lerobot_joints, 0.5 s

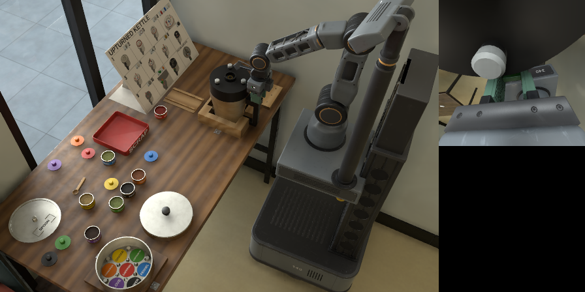R joints -6 -11 137 0 54 11, 326 31 173, -1 0 -100, -9 -100 0, 29. Torso joints 432. Base. Camera -59 1211 1420, 26 -57 -78, -91 -42 0
{"j1.pos": -6.3, "j2.pos": -10.9, "j3.pos": 137.0, "j4.pos": 0.4, "j5.pos": 54.4, "j6.pos": 11.1, "grip.pos": 31, "t1.pos": 431.7, "forward.pos": 0.0, "left.pos": 0.0, "turn_left.pos": 0.0}

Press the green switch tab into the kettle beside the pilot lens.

{"j1.pos": -6.4, "j2.pos": -11.2, "j3.pos": 136.7, "j4.pos": 0.3, "j5.pos": 55.0, "j6.pos": 11.3, "grip.pos": 1, "t1.pos": 432.0, "forward.pos": -0.1, "left.pos": 0.0, "turn_left.pos": 0.0}
